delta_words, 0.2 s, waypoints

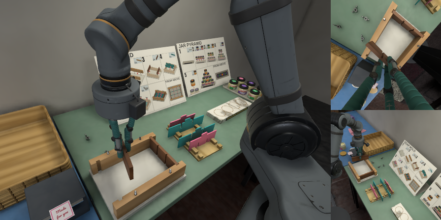R -88 388 360, 1 100 0, 91 -1 42, 16. Base. Camera 539, 5 57 82, 100 -8 0

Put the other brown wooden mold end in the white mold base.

R left 38 down 17 near 39 ccw 12 close 16 B500500500
